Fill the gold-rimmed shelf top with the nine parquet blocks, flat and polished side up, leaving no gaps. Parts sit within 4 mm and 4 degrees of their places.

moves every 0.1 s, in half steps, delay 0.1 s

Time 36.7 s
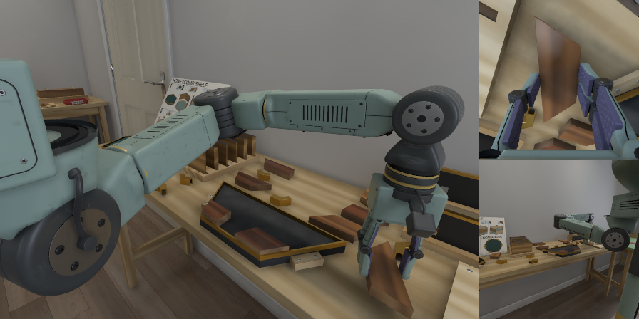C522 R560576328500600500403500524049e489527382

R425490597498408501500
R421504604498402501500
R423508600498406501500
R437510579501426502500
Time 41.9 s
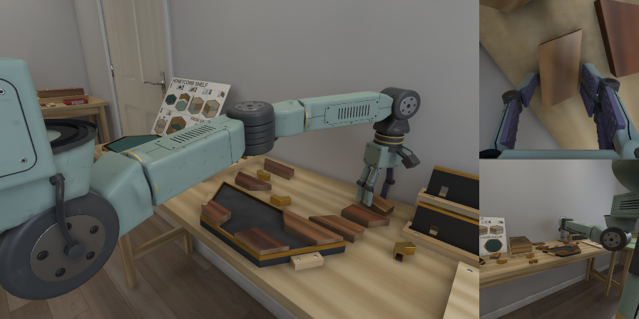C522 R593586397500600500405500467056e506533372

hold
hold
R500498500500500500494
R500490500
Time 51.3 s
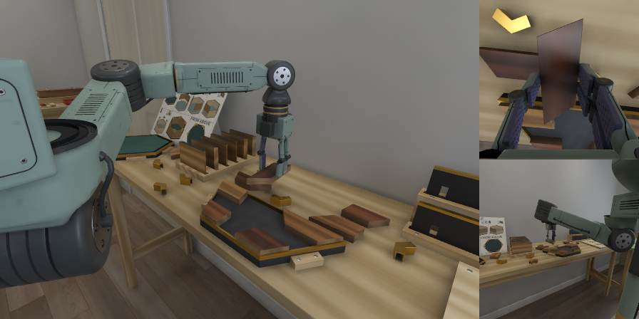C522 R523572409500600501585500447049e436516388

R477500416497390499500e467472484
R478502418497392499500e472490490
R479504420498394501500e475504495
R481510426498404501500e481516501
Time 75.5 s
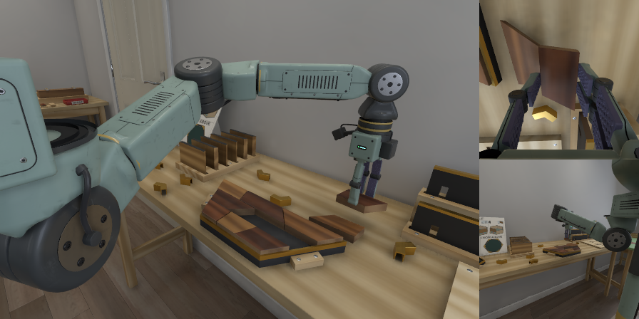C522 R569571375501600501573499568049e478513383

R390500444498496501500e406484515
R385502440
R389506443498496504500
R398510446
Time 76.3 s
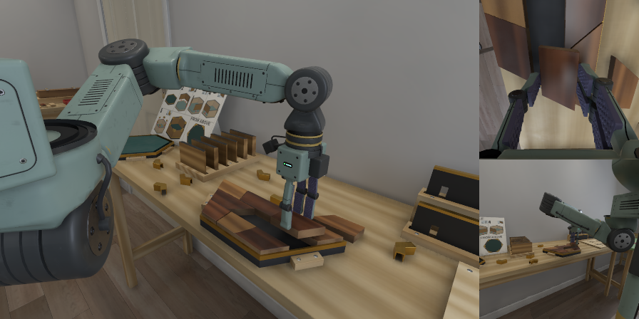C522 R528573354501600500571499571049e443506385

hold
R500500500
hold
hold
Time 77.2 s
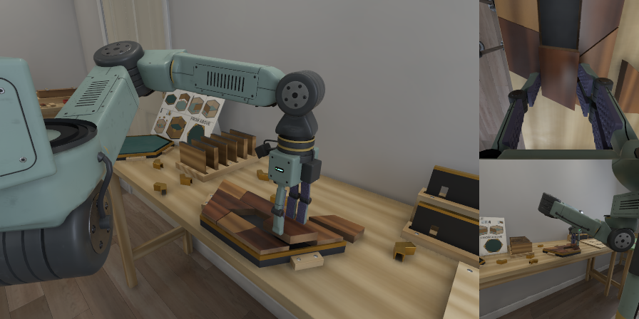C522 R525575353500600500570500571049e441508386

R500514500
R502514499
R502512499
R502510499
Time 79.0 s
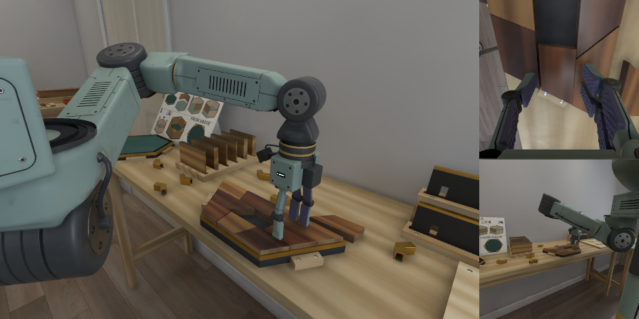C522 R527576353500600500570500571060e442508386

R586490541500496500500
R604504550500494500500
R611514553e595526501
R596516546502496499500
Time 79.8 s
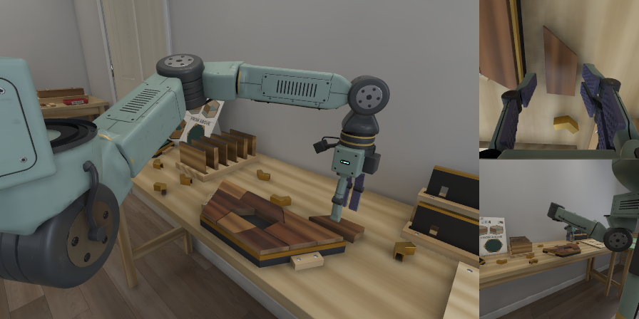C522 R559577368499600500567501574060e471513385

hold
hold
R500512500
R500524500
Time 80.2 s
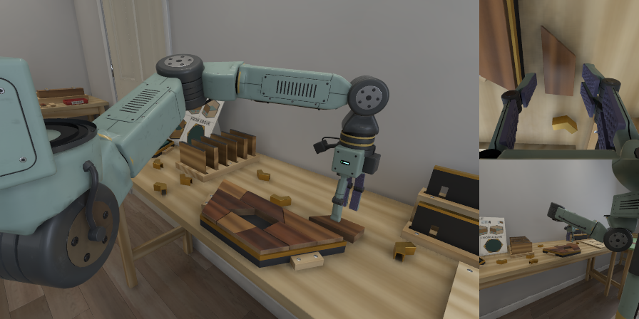C522 R559577368500600500567500574060e471513385

R500532500
R500530500
R500522500
R500514500502500499484
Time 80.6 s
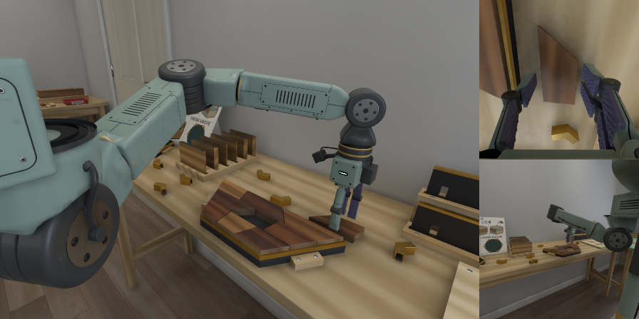C522 R559583369500600500567500574060e471515386

hold
hold
hold
hold
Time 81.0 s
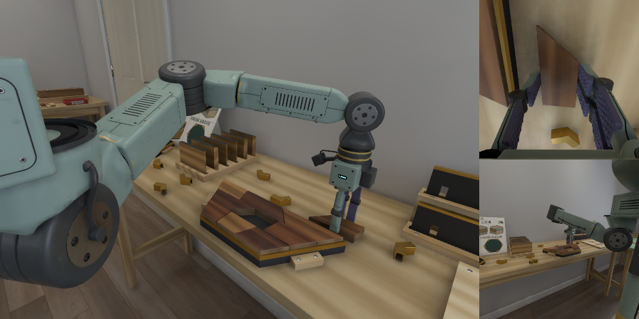C522 R559585368500600501567499574049e471516386

hold
hold
R500490500
R500478500
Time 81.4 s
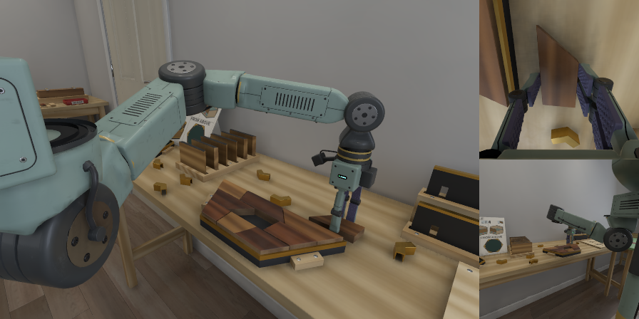C522 R559585368500600501567499574049e471516386

R498462501
R493452500
R471450500
R446456498498500501500
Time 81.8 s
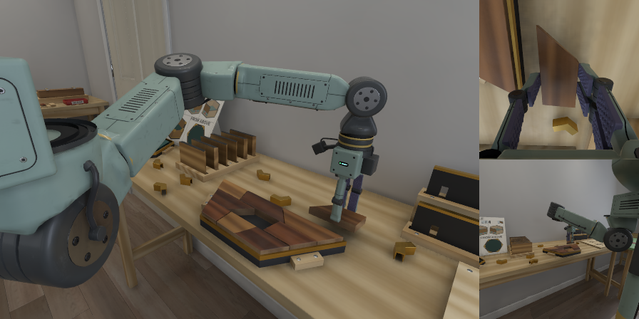C522 R558576368500600501567499574049e470512385

R417470498498502501500
R395486499498504501500e399492508
R380498497498504501500e382500505
R375506498498504501500e380504497
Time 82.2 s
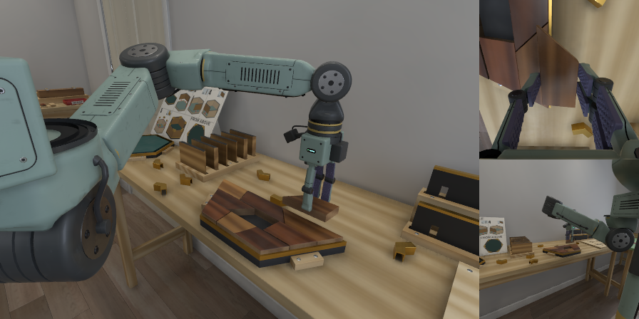C522 R539571368501600501568499573049e453508386

R380510497499504503500e382506490
R391510496499504503500
R416510497
R447508500
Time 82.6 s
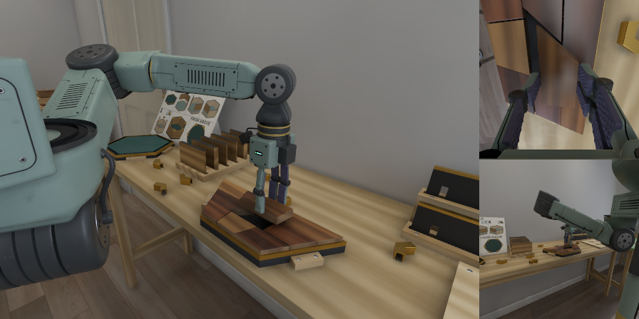C522 R515573368501600501570499571049e428509384

R473504499
R493502500498502501500
R500500500
hold
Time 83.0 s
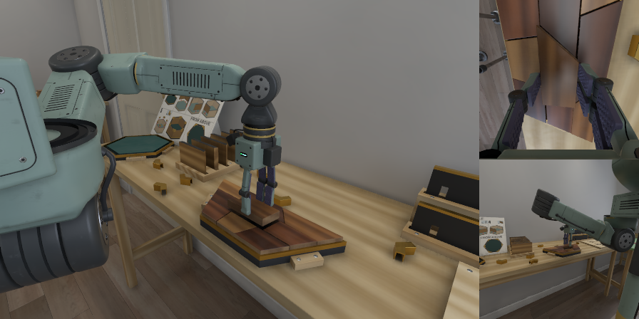C522 R510573368500600500571500571049e421510383

R500500500
R500504500
R502506499
R502510499
R500512500
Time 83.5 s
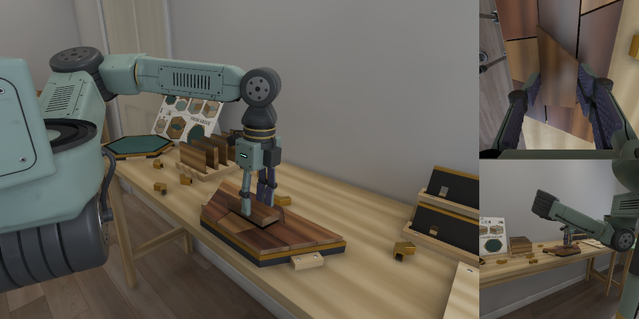C522 R510574368500600500571500571049e421511383

R500514500
R500514500
R500514500
R500512500
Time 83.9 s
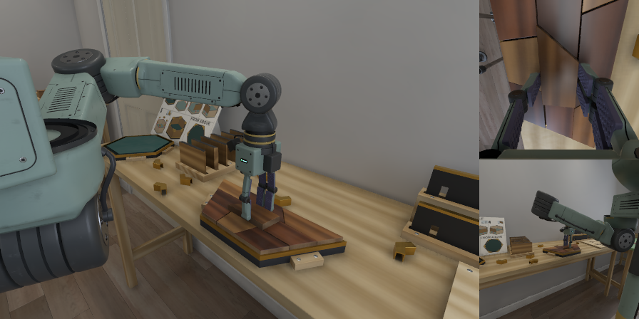C522 R510577367500600500571500571049e422512383

R500508500
hold
hold
R500500500
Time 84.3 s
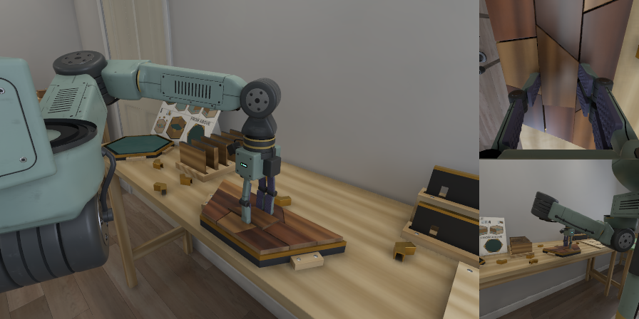C522 R510579368500600500571500571049e422512384

hold
hold
R500500500500500500511
hold
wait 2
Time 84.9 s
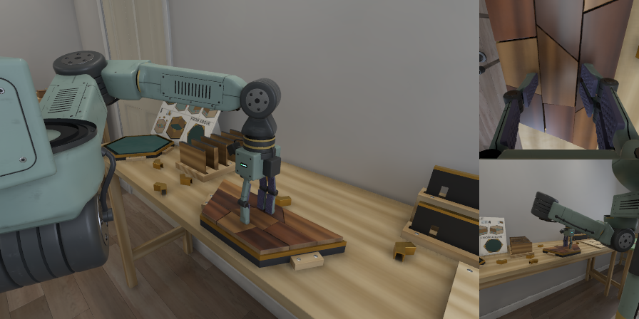C522 R510579368500600500571500571060e422512384

R500492500
R500480500
R498460501
R495440503
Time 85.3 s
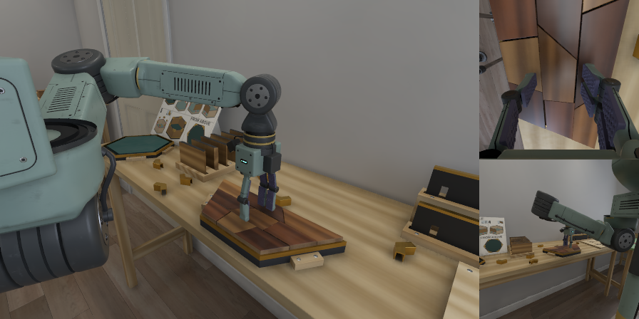C522 R510576368500600500571500571060e421511383

R487422509500500500540e483478485
R473414521500500500540e472482480
R459412533500500500540e462484475
R450418541500500500540
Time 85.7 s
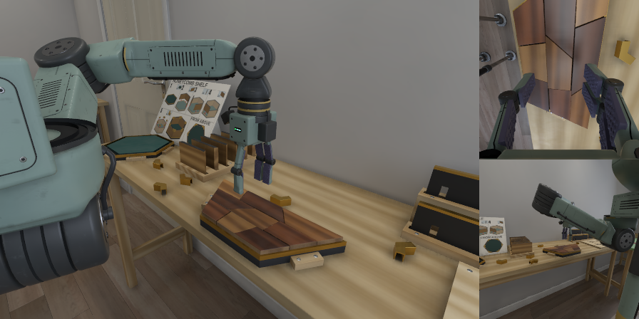C522 R506560371501600500571499571068e418507380

R445430544498500501540
R444452543499500503540
R453472537
R466488528
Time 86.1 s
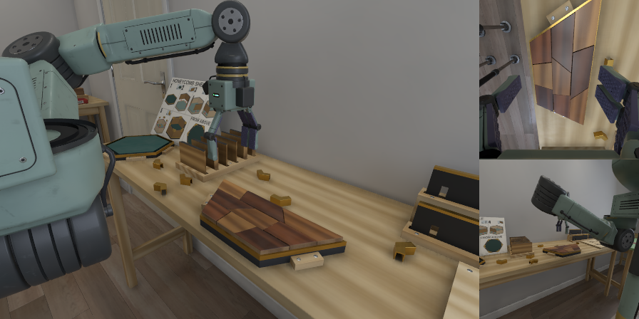C522 R495546379501600500571500571102e408505375

R480498516
R491502508
hold
hold
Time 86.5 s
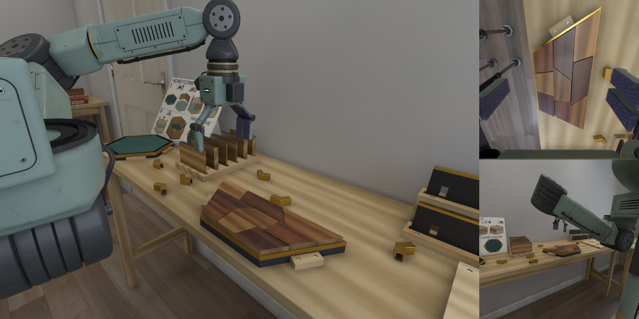C522 R492546382500600500571500571120e404506373

hold
hold
hold
hold
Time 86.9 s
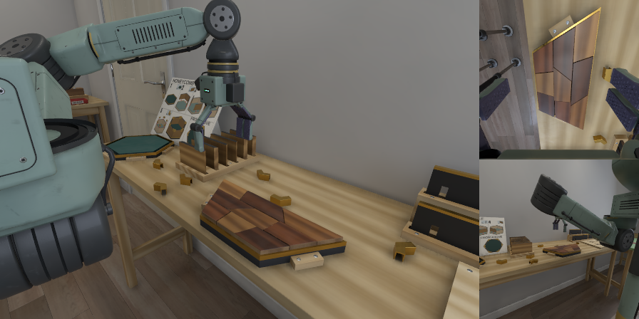C522 R492546382500600500571500571120e405506373

hold
hold
hold
hold
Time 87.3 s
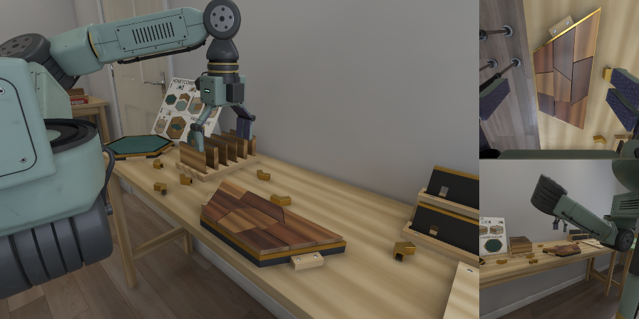C522 R492546382500600500571500571120e405506373

done
